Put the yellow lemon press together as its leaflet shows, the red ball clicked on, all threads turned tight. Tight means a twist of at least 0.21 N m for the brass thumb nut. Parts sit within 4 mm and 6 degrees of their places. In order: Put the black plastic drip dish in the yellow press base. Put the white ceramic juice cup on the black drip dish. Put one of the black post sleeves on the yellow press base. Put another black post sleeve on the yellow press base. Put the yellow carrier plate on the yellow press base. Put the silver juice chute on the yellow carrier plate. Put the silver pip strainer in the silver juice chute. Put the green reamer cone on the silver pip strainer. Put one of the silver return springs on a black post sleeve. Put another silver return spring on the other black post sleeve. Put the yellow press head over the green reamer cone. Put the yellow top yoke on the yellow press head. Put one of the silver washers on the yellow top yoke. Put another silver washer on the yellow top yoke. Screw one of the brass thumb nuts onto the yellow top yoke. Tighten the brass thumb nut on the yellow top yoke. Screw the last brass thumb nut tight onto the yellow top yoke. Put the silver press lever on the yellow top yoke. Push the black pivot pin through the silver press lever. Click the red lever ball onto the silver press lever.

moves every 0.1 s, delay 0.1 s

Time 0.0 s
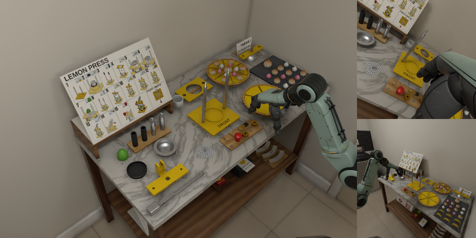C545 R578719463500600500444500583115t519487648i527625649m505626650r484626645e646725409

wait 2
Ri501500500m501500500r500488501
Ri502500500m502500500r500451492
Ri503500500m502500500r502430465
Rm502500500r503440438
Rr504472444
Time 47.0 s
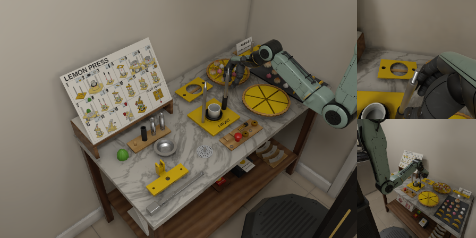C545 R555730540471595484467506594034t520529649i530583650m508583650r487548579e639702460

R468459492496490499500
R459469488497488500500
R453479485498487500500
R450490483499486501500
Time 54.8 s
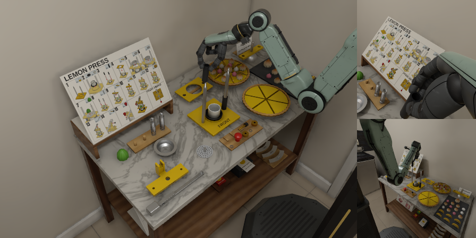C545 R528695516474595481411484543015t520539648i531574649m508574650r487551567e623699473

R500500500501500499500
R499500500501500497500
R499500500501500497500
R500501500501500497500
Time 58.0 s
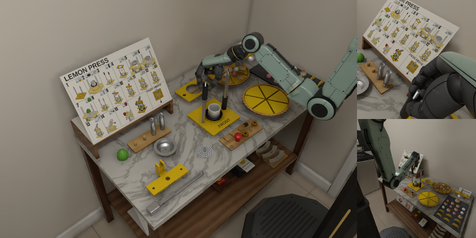C545 R528727517479596483410488543015t520539648i531574649m508574650r487551567e631701465

R500538500
R500538500
R501538500
R500537500500500501500
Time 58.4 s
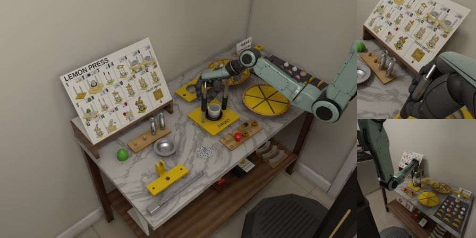C545 R528742517479596483410488543015t520539648i531574649m508574649r487551567e634702463

R500536500
R501530500500500500500
R501526498
R499516498
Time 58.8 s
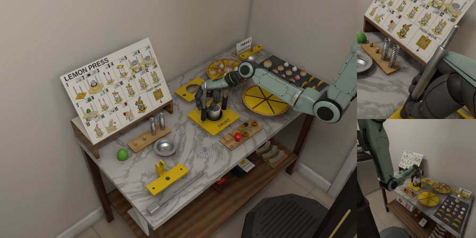C545 R528756517479596481410489543015t521539648i531574649m508573649r487551567e634702463

R500509498
R500504498
Rt499516495m500493497
hold
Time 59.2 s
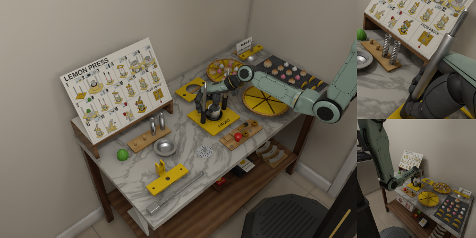C545 R528757517478596481411488543015t521539648i531574649m508573649r487551567e634702463

hold
R500500500500500500500
hold
hold
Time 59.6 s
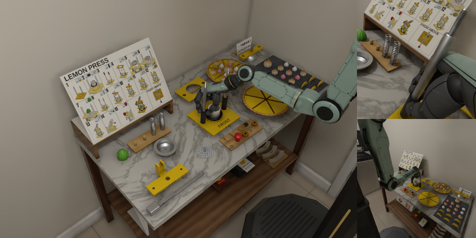C545 R528757517478595480411488543015t520539648i531574649m508573649r487551567e634702463

hold
R500500500500500500500
hold
hold
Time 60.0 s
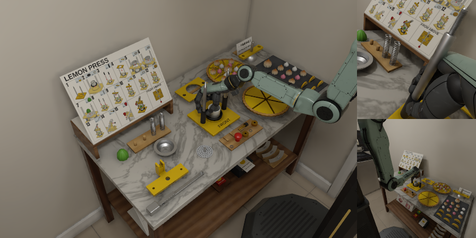C545 R528757517478595480411488543016t520539648i531574649m508573649r487551567e634702463

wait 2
Rt500508498i499496499m500496498
Rt499500500i500499500m500499500
Rt500499500i500501500m500501500
hold
Rt500500499i500501500m500501500
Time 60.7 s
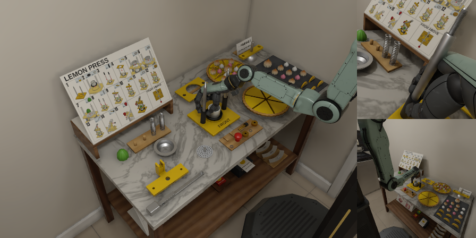C545 R528757517478595480411488543019t520537649i531576649m508574650r487551567e634702463

Rt500499500i500501500m500501500
Rt500495500i500505500m500506500r500500501
Rt500491500i500510500m500510500r500498506
Rt500493500i500508500m500508500r500499506
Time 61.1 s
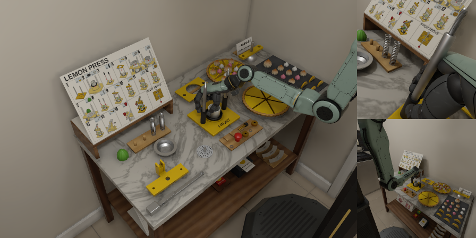C545 R528757517478595480411488543029t520532649i531581650m508580650r487551569e634702463

Ri500504500r500499506
Ri500499500r500499506
Ri500499500r500499506
Rr500499504
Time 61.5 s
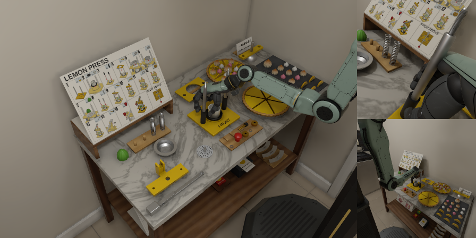C545 R528757517478595480411488543037t520528649i531584650m508584650r487549578e634702463

hold
Rr500500501
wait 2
R501494501503500499500
R502486502
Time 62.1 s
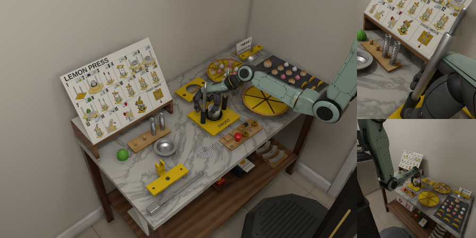C545 R528756517478596481411488543037t520528649i531584650m508584650r487549580e634702463

R503477505
R503470508
R504466510
R504466511500500499500t500498500i500503500m500502500
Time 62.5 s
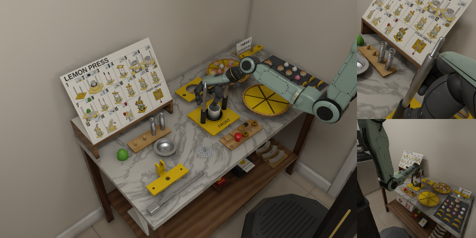C545 R530742521478596482411488543037t520528649i531584650m508584650r487549580e634702464

R500471518501501497500t500494500i500506500m500506500
R496480526503504496500t500491500i500509500m500509500
R490497535505507493500t500489500i500510500m500511500
R485513542506509491500t500489500i500511500m500511500
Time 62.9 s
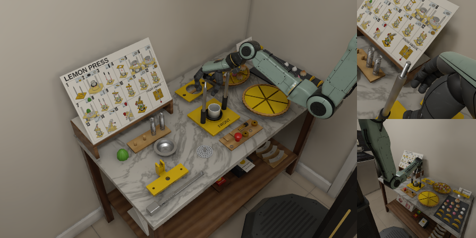C545 R527737534485598489413493549057t519518649i531594650m508595650r487549580e627700470

R484521544506509492500t500488500i500511500m500511500
R485524544505507493500t500488500i500511500m500511500
R487527543504505495500t500488500i500511500m500511500
R489528542504504497500t500489500i500511500m500511500
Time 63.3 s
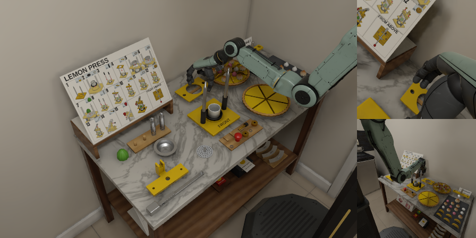C545 R522746551494600495418498557083t519505649i531607650m508607650r487549580e615695482

R491528538503503498500t500489500i500510500m500511500
R491527535t500489500i500511500m500511500
R492525532501501499500t500489499i499507501m500511500
R494523529m500508500
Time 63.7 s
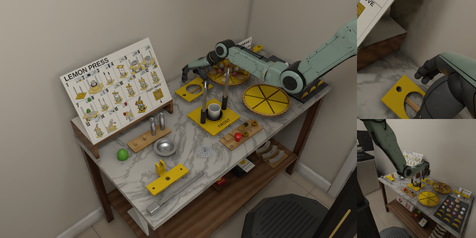C545 R518758567497600496419500559112t519491648i531621650m508621650r487549580e606688494

R495520525i500504499
R497515518
R498510511
R499505505501500500500
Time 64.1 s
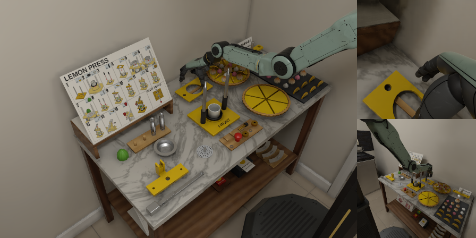C545 R517765575497600496419500559115t519487648i531625649m508626650r487549580e600681502

hold
hold
hold
hold
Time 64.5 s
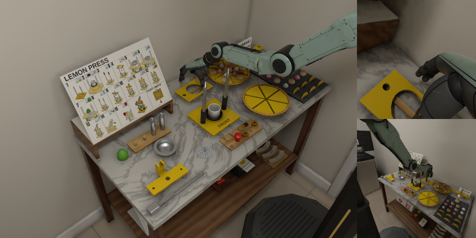C545 R517765576497600497419499559115t519487648i531625649m508626650r487549580e600681503

hold
R500501501
hold
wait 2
R500505500
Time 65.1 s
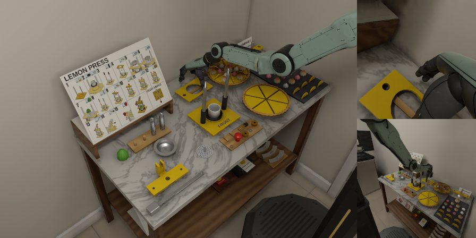C545 R517765576497600497419499559115t519487648i531625649m508626650r487549580e600680503

R500510500499501501500
R500515500498501501500
R500517501
R500515501499500500500
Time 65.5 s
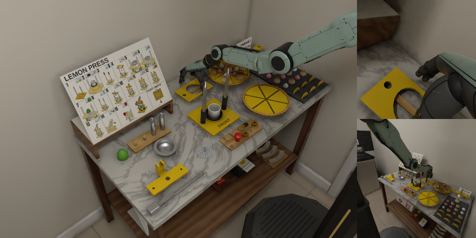C545 R517770576496600495420500560115t519487648i531625649m508626650r487549580e597677507

R500511501
R500505500
hold
R500500500
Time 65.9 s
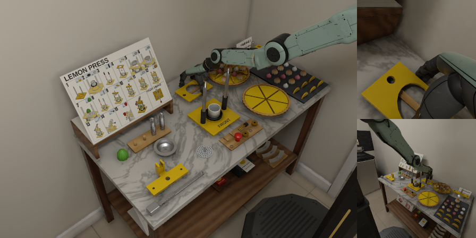C545 R517775576496600494420500560115t519487648i531625649m508626650r487549580e595673510

Rt500501500i500495501m500498500
Rt500505501i500492501m500495500
Rt500508501i500489501m500492500
Rt500508501i500495500m500490500
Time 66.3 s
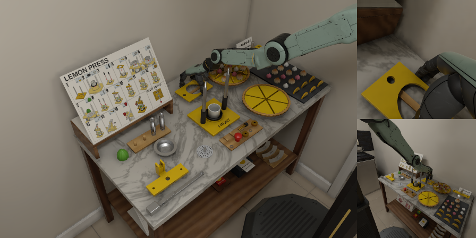C545 R517775576496600495420500560112t519490648i531619650m508622650r487549580e595673510

Rt500507502i500497501m500499500
Rt501519503i499492502m500496500r500500497
R500499500t501531504i499484503m500491501r500500496
Rt501534502i499481502m500487500
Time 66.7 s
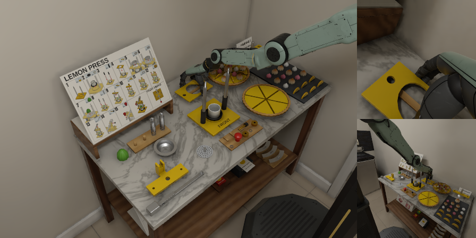C545 R517775576496600495420500560105t519495649i531620650m508617650r487549577e595673510

Ri499478502m500486500r500500497
Rr500500497
Rt502532501r500500497
Ri498480502r500501497
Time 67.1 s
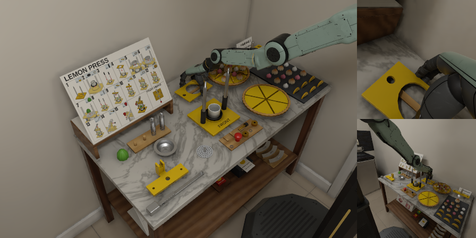C545 R517775576496600495420500560103t519495649i531619650m509616650r487549573e595673510

Rr500501497
hold
Rr500501497
hold
hold
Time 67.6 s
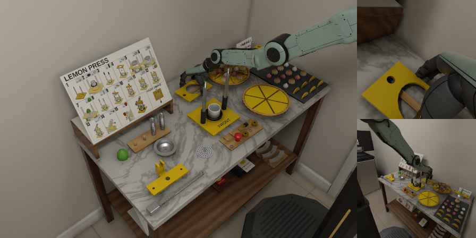C545 R517775576496600495420500560103t519495649i531619650m509616650r487550570e595673510

Rr500501498
R500499500
hold
hold
R500493500
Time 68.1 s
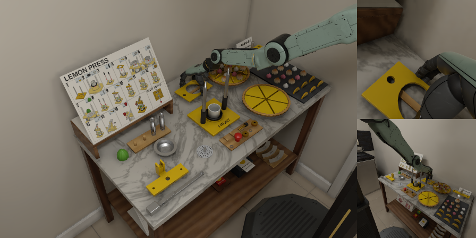C545 R517775576496600495420500560103t519495649i531619650m509616650r487551567e595673510

R500485500
R500476500
R501468499
R502463497
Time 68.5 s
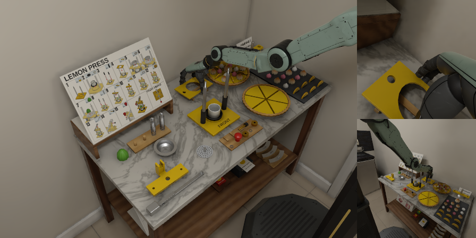C545 R517767576496600495420500560103t519495649i531619650m509616650r487551567e600680504

R503462493
R504462487499500498500
R506463481498500497500
R507462477497500497500
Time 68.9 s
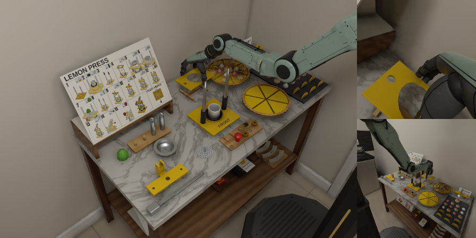C545 R518750572497600495420501560103t519495649i531619650m509616650r487551567e605687496

R507460474497499497500
R508458473497499497500t503532502m499488500
R508459473497499497500
R509459472497500497500
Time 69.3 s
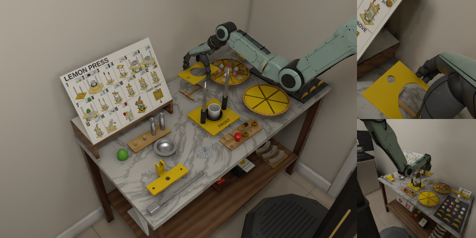C545 R522733560500600492420505560103t519495649i531619650m508616650r487551567e608690490

R510460471498500497500
R511462470498500498500
R513464467
R517470464500501500500
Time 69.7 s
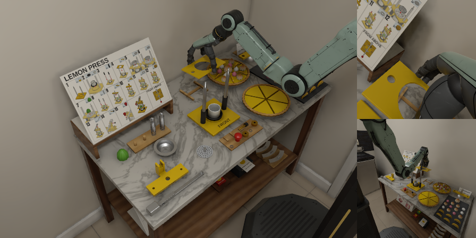C545 R527716547502599490420508560104t520494649i531619650m508616650r487551567e610693485

R521478461501503502500
R522488462502503503500
R522496465503503504500
R515504475502502503500
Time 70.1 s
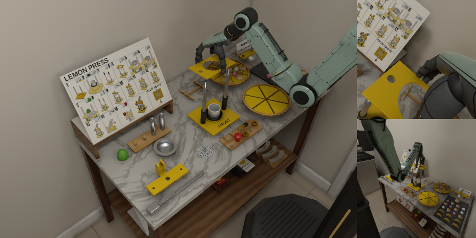C545 R537707530496600494423501564104t520494649i531619650m508616650r487551567e621699473

R507510488501501501500
R502509497
hold
hold
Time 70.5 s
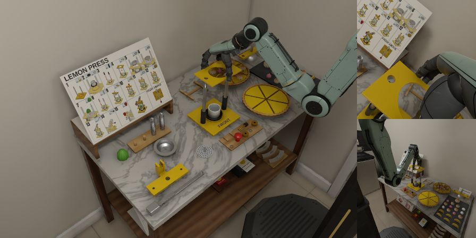C545 R539711527495600496424499565104t520494649i531619650m508616650r487551567e625700469

hold
hold
R499500500501500499500
R499500500502499498500
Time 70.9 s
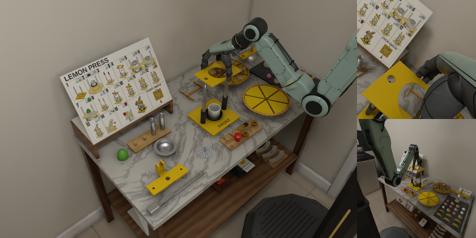C545 R539711526496600496424500565104t520494649i531619650m508616650r487551567e625700469

R499501499502499498500t501532502i499479503
R499503499
R500505500
R501505500
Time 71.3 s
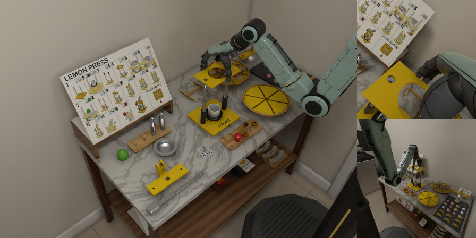C545 R538712526498600498423500564104t519494649i531618650m508616650r487551567e625700469

R501505500
R500505500
R500504500
R500504500
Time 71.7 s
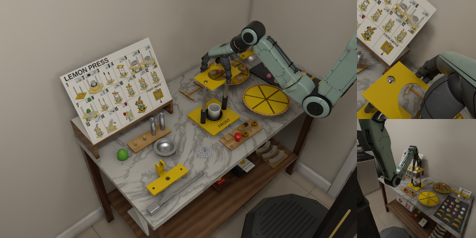C545 R538714527498600498423500564104t519494649i531618650m508616650r487551567e626700468

R500505500
R500505500
R500505500
R500505499
